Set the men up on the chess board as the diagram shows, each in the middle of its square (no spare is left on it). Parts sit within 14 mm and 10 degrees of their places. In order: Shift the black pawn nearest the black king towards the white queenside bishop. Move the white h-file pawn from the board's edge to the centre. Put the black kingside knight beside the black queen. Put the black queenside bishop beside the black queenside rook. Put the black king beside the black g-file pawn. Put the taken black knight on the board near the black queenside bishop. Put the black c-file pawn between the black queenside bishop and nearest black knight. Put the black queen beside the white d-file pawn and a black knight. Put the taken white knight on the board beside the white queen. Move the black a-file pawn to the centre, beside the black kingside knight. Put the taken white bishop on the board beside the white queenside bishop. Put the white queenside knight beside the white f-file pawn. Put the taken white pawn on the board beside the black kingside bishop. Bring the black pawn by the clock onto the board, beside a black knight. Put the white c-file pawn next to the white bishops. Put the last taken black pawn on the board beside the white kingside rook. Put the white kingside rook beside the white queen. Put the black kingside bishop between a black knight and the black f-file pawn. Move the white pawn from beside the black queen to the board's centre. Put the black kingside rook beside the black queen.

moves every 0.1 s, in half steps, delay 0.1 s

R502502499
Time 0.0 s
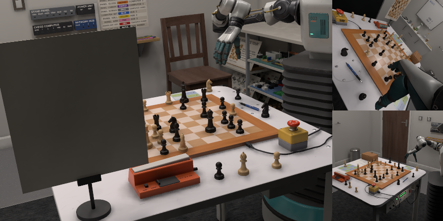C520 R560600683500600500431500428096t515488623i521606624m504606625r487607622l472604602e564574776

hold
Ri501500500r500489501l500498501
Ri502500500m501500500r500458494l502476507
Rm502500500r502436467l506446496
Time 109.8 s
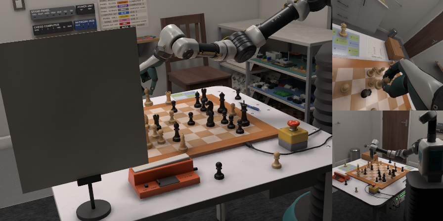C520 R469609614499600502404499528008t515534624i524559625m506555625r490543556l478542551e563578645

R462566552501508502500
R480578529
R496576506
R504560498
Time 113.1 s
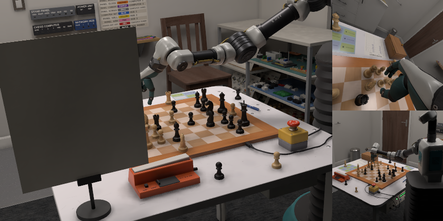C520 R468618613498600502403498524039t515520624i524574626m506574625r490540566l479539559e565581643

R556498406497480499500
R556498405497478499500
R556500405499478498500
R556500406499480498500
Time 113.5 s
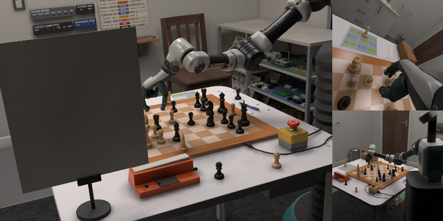C520 R480618592498600501400498509039t515520624i524574626m506574625r490540566l479539559e570587637

R557502404499478498500
R556502405499478498500
R556504406500480500500
R555510409500480500500
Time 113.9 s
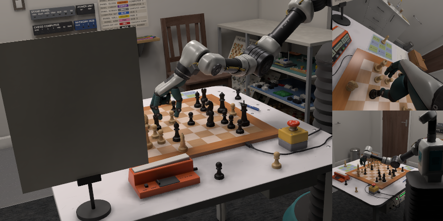C520 R491618571500600500400500493039t515520624i524574626m506574625r490540566l479539559e576590624

R547514419499482498500
R532516446499488498500
R521516469498492501500
R511514486
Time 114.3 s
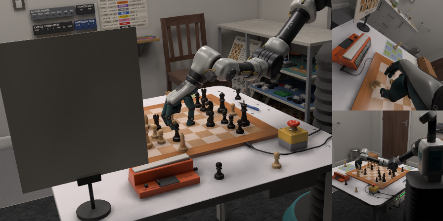C520 R500621556500600500402500482039t515520624i524574626m506574625r490540566l479539559e582590614

R506512495
R504506498500500500500
hold
hold
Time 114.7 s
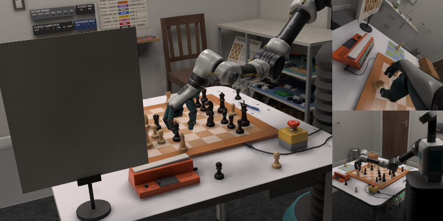C520 R501623554500600500402500480039t515520624i524574626m506574625r490540566l479539559e584591613

hold
R501514502
R501528502
R503538501
R503538501
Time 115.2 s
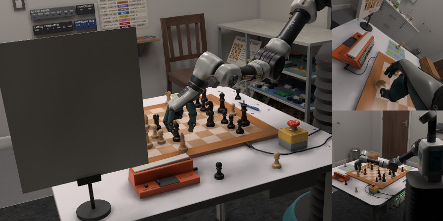C520 R501626555500600500402500480039t515520624i524574626m506574625r490540566l479539559e584592613

R503530501
R503520501
R503510501
hold
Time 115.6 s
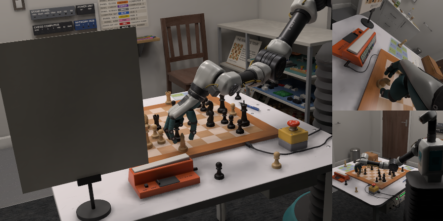C520 R501632555500600500402500480039t515520624i524574626m506574625r490540566l479539559e585592613

hold
Rt500505500i500494500m500495500
hold
Ri500494500m500495500
Rt500504500i500494500m500495500
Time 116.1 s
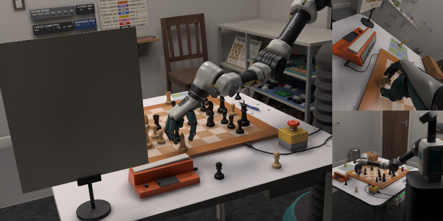C520 R501633555500600500402500480032t515523624i524570626m506570625r490540566l479539559e585593613

Ri500494500m500495500
Rt500503500i500494500m500495500
Rt500504500i500494500m500495500
Ri500494500m500495500
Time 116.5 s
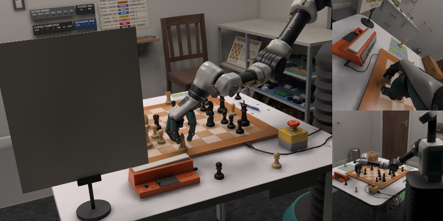C520 R501633555500600500402500480022t515527624i524563626m506564625r490540566l479539559e585593613

Rt500504500i500493500m500495500
Rt500504500i500493499m500495499
Rt500504500i500493499m500495500
Rt500499500i500498499m500495500
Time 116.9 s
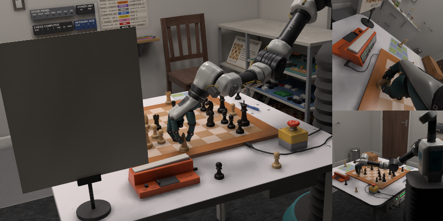C520 R501633555500600500402500480011t515531624i524555626m506558625r490540566l479539559e585593613

Rt500499500m500496500
Rt500502500i499498500
Rt500508499i499496499m500499499
Rt501511498i499495499m500498499r500500497l501500497
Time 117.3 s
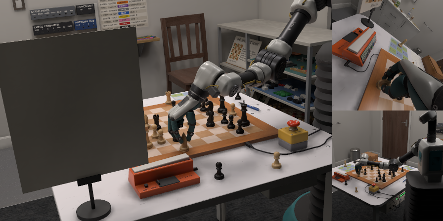C520 R501633555500600500402500480009t515530625i524554626m506554625r490540566l479539559e585593613

Rt501508498
R502498499t501508498i499494498m500496498r500500497
R502494499r500500497l500500498
R502486499l500500498
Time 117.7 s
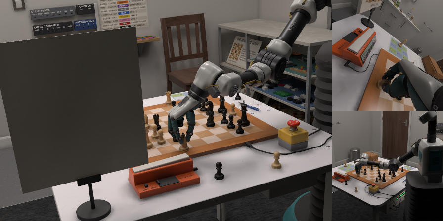C520 R501633555500600500402500481007t515532625i525554626m506554625r490540563l479539557e585593613

R501478502
R501476502r500501498l500501498
R503480501
R503488501
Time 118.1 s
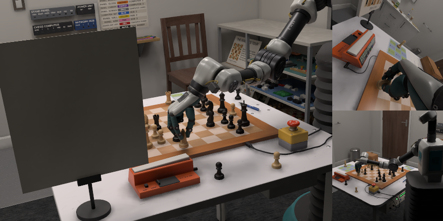C520 R501628555500600500402500480007t515532625i525553626m507554625r490541560l479540554e584592613

hold
hold
hold
R501482502500498500500
R500460504500496500500
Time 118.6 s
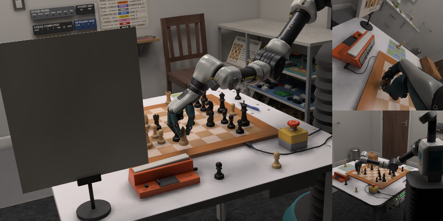C520 R501627555500600500402500480007t515532625i525553626m507554625r490541559l479540554e584592613

R498438514500490500500
R496430524500484500500t502508498r499501499
R492440535500476500500
R489456543500468500500
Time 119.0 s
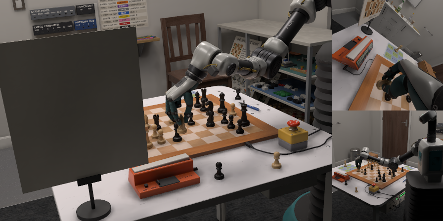C520 R500616557500600500404500474007t515532625i525553626m507554625r490541559l479540554e581591616

R486474546500466500500
R485484549499466498500
R487494548499466498500t502508498m499497499l500501499
R487498548500464500500t502509498
